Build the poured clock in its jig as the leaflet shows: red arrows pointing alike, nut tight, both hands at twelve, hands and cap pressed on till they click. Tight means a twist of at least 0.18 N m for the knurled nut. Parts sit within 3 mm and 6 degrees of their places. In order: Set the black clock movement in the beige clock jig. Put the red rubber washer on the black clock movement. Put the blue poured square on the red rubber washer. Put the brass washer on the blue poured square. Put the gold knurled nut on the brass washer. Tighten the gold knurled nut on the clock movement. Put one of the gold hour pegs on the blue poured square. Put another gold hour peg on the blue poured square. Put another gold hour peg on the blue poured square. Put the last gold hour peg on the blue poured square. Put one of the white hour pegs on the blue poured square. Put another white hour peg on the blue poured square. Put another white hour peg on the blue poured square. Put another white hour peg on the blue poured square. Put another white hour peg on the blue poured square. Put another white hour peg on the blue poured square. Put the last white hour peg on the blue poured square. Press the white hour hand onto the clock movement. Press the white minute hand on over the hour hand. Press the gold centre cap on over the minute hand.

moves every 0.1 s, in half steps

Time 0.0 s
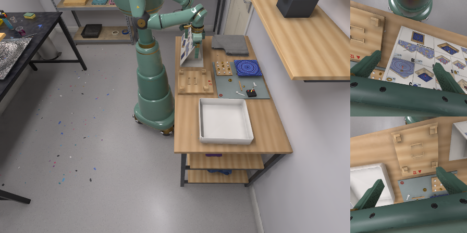C555 R527670492500600501497499600110e455617484 L517682562500600500497500600110e458616605

L500500500500500500466
L506494508
L513484520
L526470539
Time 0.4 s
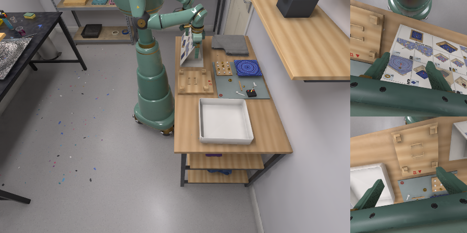C555 R528670492500600501497499600110e456617484 L519680565500600499497501600076e458616606

L538460553
L553448562
L568438566
L582432558
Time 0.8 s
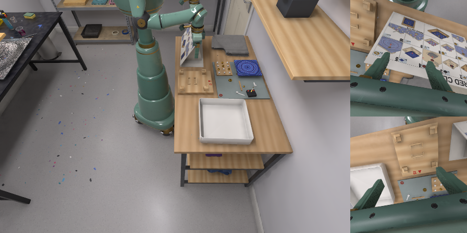C555 R527670492500600501497499600110e456617484 L531668578501600499497501600076e463616609

L592428541e576480493
L599426516
L602426493
L595430474
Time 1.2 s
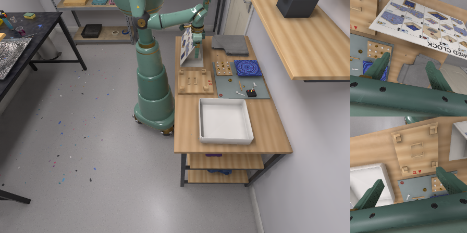C555 R528670492500600501497499600110e455617484 L552653580500600499497501600076e481610605

L584438461
L570446456
L556456458
R498498501 L544464466
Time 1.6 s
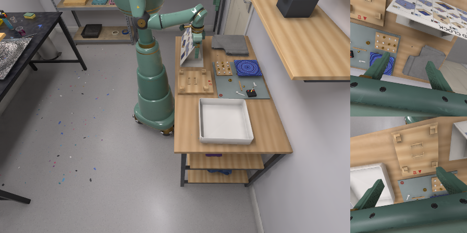C555 R528670492500600501496499600110e455617484 L566642571500600499497501600076e497599598

L534472472
L519484483
hold
hold
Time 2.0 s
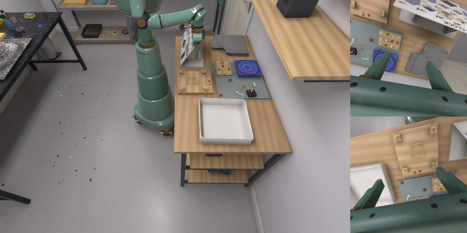C555 R528670492500600501496499600110e455617484 L569639568500600500497500600076e502593595

hold
hold
hold
B500498498
B500493493
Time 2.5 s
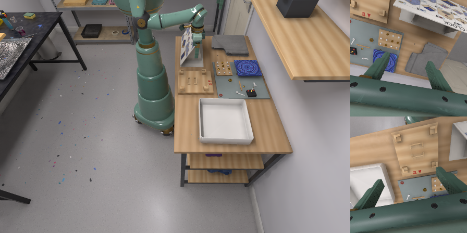C555 R527670492500600501497499600110e455617483 L569639568500600499497501600076e502594595

B500487486
B499480478
B499474472
L499498494 B499468466
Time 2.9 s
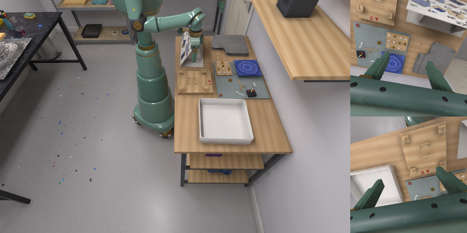C555 R524670479500600501503499600110e451617475 L570639553500600499503501600076e504594584

B498463460
B498459455
B498455452
B497453450
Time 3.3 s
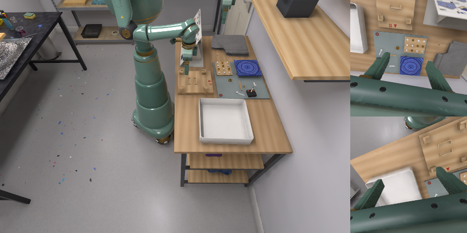C555 R513670453500600501515499599110e440617458 L569639520500600499516501599076e507593559

B497451448
B497452448
B497452448
B497453449
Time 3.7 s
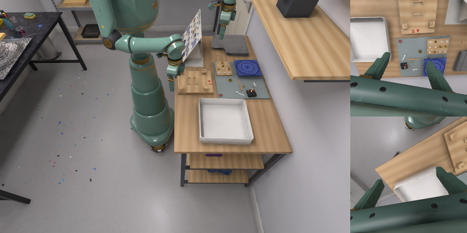C555 R495670422500600501530499595110e425617439 L561639480500600499531501595076e506593529

B498456453
B498459457
B498464461
B498469467
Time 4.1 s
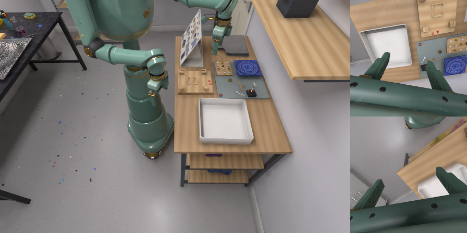C555 R477670399500600501543499590110e409617426 L549639448500600500543500590076e501593504

B499475473
B500482480
B500488487
hold
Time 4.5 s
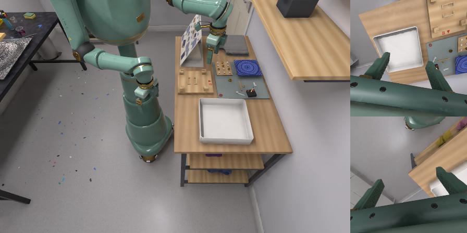C555 R467670390501600501548499588110e401617420 L543639434500600500548500588076e498593492

B502498497
B505497494
B508495489
B511492484
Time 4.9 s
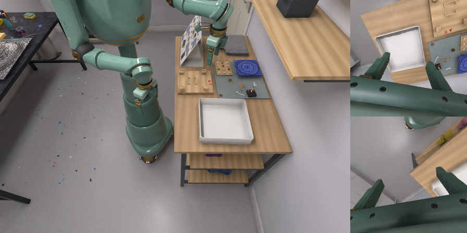C555 R466669388500600500550499587110e401617418 L542639430500600499550501586076e499593488

B515489480
B518487476
B521485472
B523483468
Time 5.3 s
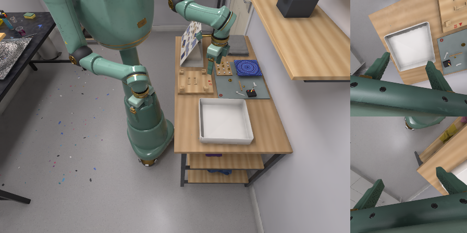C555 R463670376501600501556499583110e400617412 L542639414500600499556501583076e503593475

B526482465
B527480463
B528479461
B530478459
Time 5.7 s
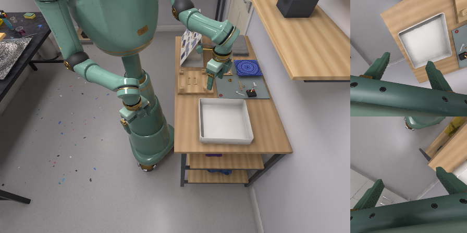C555 R457670360501600501564499576110e398617402 L539639388500600499565501576076e507593454

B531478458
B531477458
B530477458
B530478459
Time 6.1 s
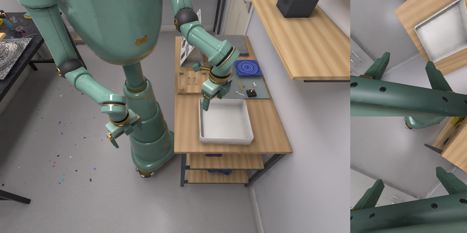C555 R448670342501600501573499568110e394617392 L533639361500600499574501568076e509593429

B529478460
B527479462
B526481464
B524483467
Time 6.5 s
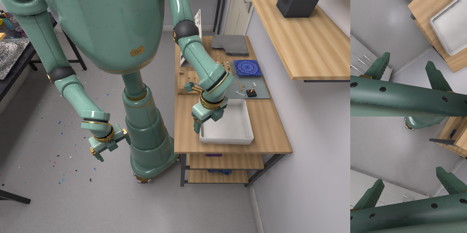C555 R437670327501600501581499559110e390617382 L524639336500600500581500559076e508593407

B522484471
B519486475
B516489479
B513491483
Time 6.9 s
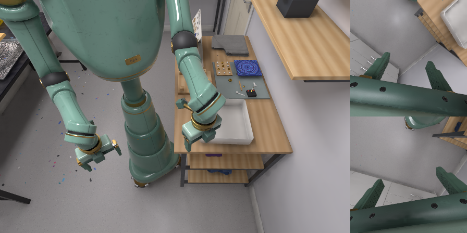C555 R429670317501600501585499553110e386617376 L516639319500600500585500552076e506593392

B509493487
B506496492
hold
hold
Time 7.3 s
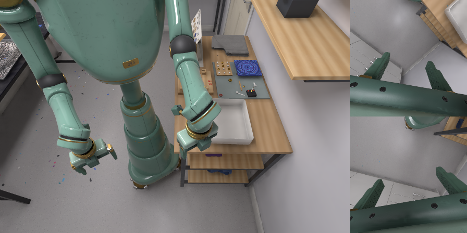C555 R426670314501600501586499550110e385617374 L513639314500600500587500550076e505593386

hold
hold
hold
hold
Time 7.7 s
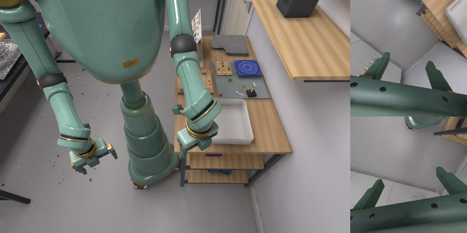C555 R426670315501600500586499551110e385617374 L514639314500600499587501550076e505593386

R500502500 L500500500
R500506502 L500506502
R500510502e504514502 L500512502e500514500
R500518502e508524505 L500518500e500524500
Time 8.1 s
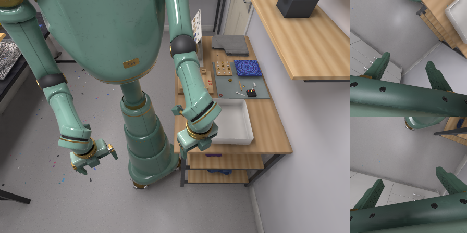C555 R426671315501600500586499550110e385618374 L514641314500600499587501550076e505594387

R500526500e508532505 L500526500e498530498
R500530498e506534502 L500530500e498532500
R500538500e506540502 L500538500e500540500
R500544502e506544504 L500542500e502542500
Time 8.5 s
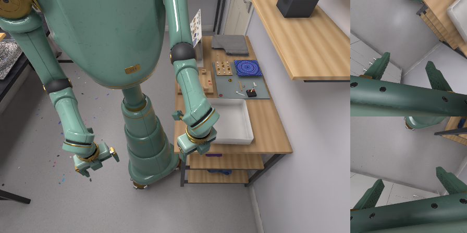C555 R426678315501600500586499551110e386625375 L514647314500600499587501550076e505601386

R500550502e504544504 L500550502e502544500
R500550500e502542502 L500550502e502542502
R500548500e502542500 L500550500e502542502
R500542500e502542502 L500542500e500542500
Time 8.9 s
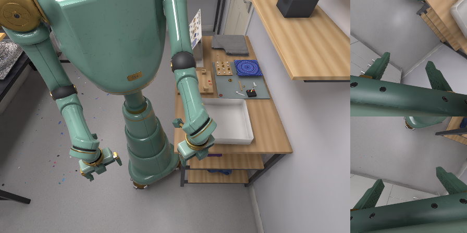C555 R426689315501600500586499551110e387634376 L514658314500600499587501550076e506611387

R500540502e504542502 L500540500e500542500
R500540502e504542502 L500538502e500542500
R500540500e502542502 L500540502e500542500
R498542500e502542502 L500542500e500542500
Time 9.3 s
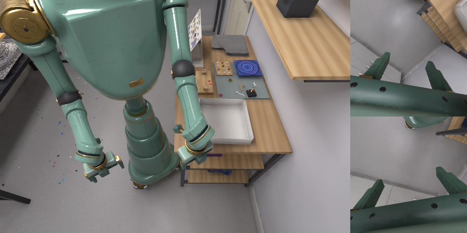C555 R426698315501600500586499551110e387643376 L514667314500600499587501550076e506620387

R498540500e504542502 L500540500e500542500
R500542502e504542502 L500542500e500542500
R500540502e504542502 L498542502e498542500
R500540502e504542502 L500540502e498542500
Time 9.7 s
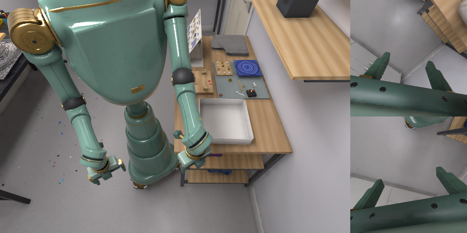C555 R426705315501600500586499550110e388652377 L514675314500600499587501550076e505629387

R500538500e504540500 L500536500e500542500
R500538500e504542500 L500538500e500542498
R500542500e502544500 L500544500e500544500
R500544502e504544502 L500544500e500546500
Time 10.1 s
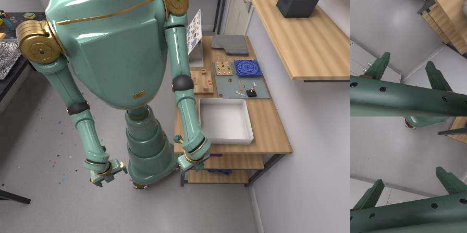C555 R426715315501600500586499551110e389661377 L514685314500600499587501550076e505638387

R500542502e504544502 L500542502e500546500
R500540500e504542500 L500540502e500544500
R500540500e504542500 L498540502e500544500
R500540500e504542500 L500540500e498544498
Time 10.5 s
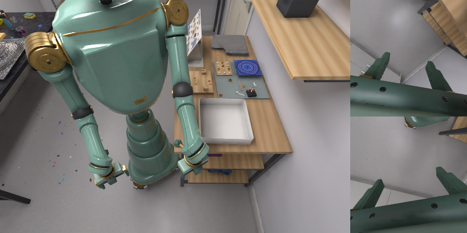C555 R426724315501600500586499550110e390670377 L514694314500600499587501550076e505648387

R500542502e504542502 L500544500e500544498
R500542502e504542502 L500544500e500544498
R500540500e504542500 L500540502e500546498
R500542500e504542500 L500540502e498546500
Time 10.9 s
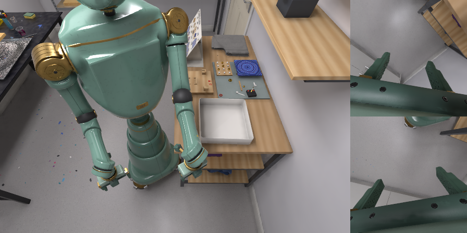C555 R426733315501600500586499550110e390679378 L514703314500600499587501550076e505657386

R500542500e504542500 L500542502e498546498
R500540502e504542502 L500540500e498544498
R500538502e504542502 L500538500e500544498
R500542502e504542500 L500540500e500546498
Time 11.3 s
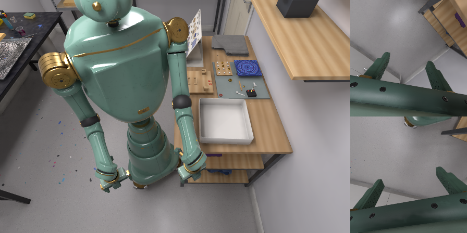C555 R426742315501600500586499550110e391688378 L514711314500600499587501550076e505667386

R500542500e506542500 L500542500e500546498
R500540500e506542500 L500540500e498546498
R500538500e506542500 L500540500e500546498
R500540502e506542502 L500540502e502546498
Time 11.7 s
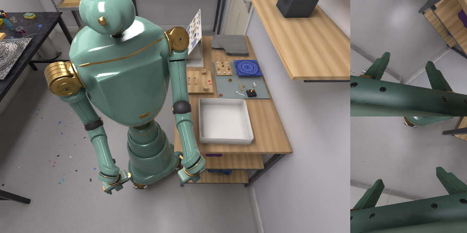C555 R426751315501600500586499550110e392697379 L514720314500600499587501550076e505677386

R500540502e506542502 L500540502e506546499
R500540500e506542500 L500540500e508546499
R498542500e506542500 L500542500e508548499
R500540500e508542501 L500540500e506548499
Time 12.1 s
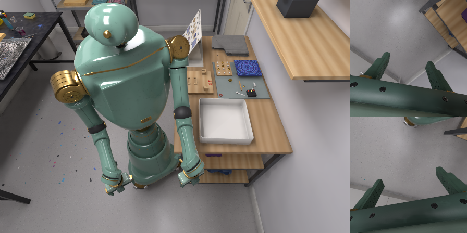C555 R426760315501600501586499550110e393706379 L514729314500600499587501550076e506687386

R500538500e508542503 L500538500e502548498
R500536500e512542503 L500536502e498548496
R500532500e514542505 L500532502e494548496
R500524500e514534505 L500522500e494538496
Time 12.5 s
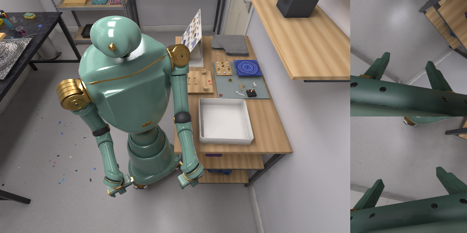C555 R426767315501600500586499550110e395714380 L514737314500600499587501550076e506698386

R500516500e510522503 L498516500e496524496
R500510502e508510503 L498510500e500512498
R500504502e506502502 L500504502
hold
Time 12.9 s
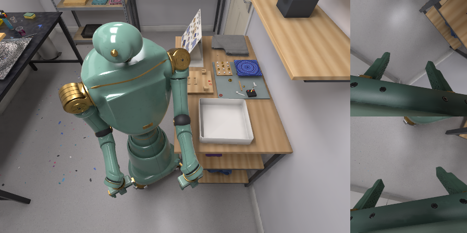C555 R426770315501600500586499550110e397717381 L514739314500600499587501550076e506701385

hold
hold
hold
L518494503500498500500
L540488505
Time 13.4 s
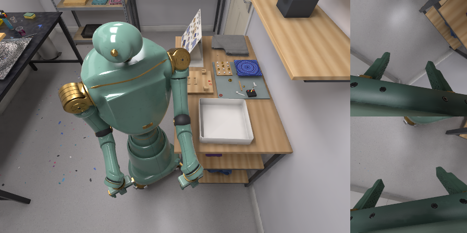C555 R426770315501600500586499550110e397717381 L515739314500600499586501551076e506701385

L565482509500496500500
L585478515500494500500
L605474521500490500500
L616470524500488500500
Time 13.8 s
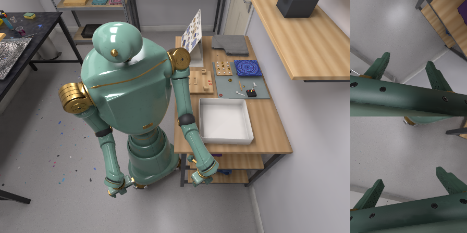C555 R426770315501600500586499550110e397717381 L532734317499600499584501554076e513700385

L624470528500488498500e562484501
L624472534502486498500e566484505
L623472542502486498500e563484509
L620472548500484500500e561482513
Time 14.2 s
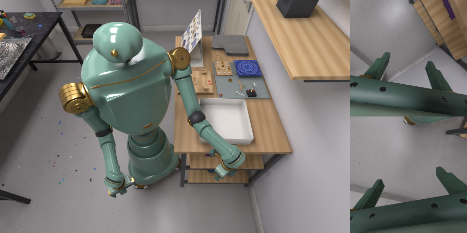C555 R426770315501600500586499550110e397718381 L558728324500600500578500562076e526696386

L616476556500484500500e561482519
L611480563500484498500e558484525
L610480571500482498500e558486531
L606482579500480498500
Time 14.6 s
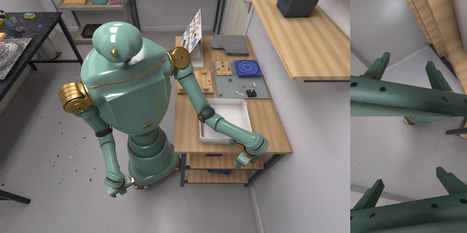C555 R426770315501600500586499550110e397717381 L583724337499600499570501571076e539692391

L599486585500480498500
L593486590500480500500
L586488598502478500500
L582490601502478498500
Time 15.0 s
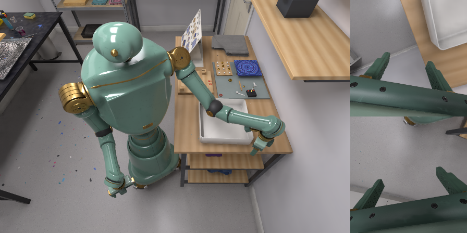C555 R426770315501600500586499550110e397717381 L601721354499600499560501580076e549690399

L575492607500478498500e541494560
L569492614500476498500e539494563
L561494615502476498500e533496561
L556496619502476500500
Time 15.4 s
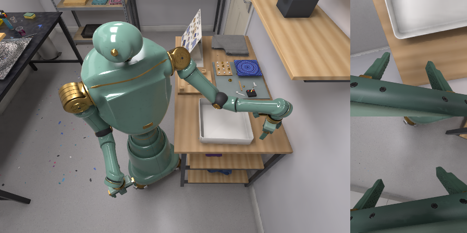C555 R426770315501600500586499551110e397717381 L618720380500600500543501590076e557689412

L550498623500476500500
L544498624500476498500
L538498628502476498500
L531498629502476500500
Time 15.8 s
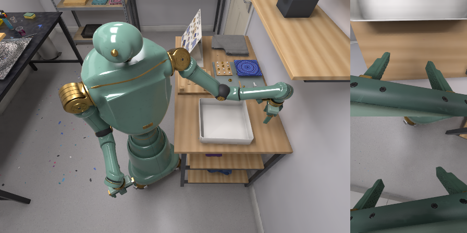C555 R426770315501600500586499550110e397717381 L628720406500600500527500596076e562688426

L527500629500476500500
L521502630500478498500
L515504630502478498500
L509504627502478500500
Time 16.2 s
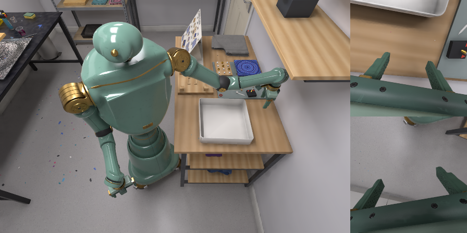C555 R426770315501600500586499550110e397717381 L632721431500600499512501599076e563686441

L506504623502480500500
L500506614502482498500
L498508600502486498500
L495510586502488500500
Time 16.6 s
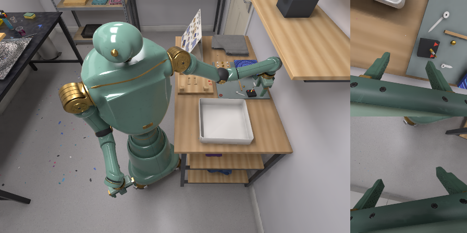C555 R426770315501600500586499550110e397717381 L633723458500600500497500600076e563683453

L494510572500490500500
L493512558500492500500
L495514540
L496516522502498500500
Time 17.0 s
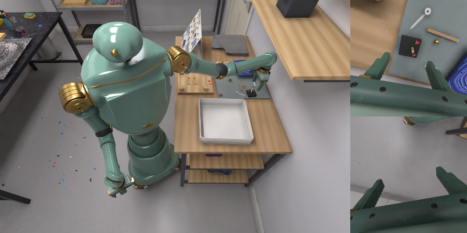C555 R426770315501600500586499550110e397717381 L632725471500600499491501600076e562681460

L497510510
L498504502
hold
L500500500
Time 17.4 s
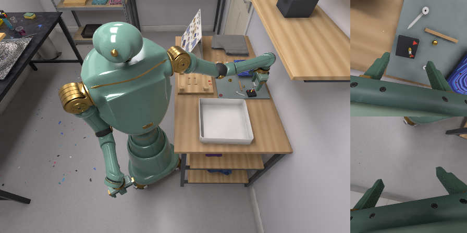C555 R426770315501600500586499550110e397717381 L632727472500600500490500600076e561681460

hold
hold
L498516496
L497534494
L495548494
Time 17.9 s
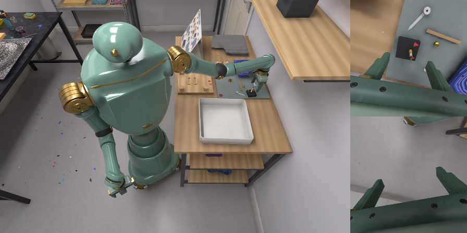C555 R426770315501600500586499550110e397717381 L632730471500600500490500600076e561682460

L494554496
L496552498
L498542498
L500532498
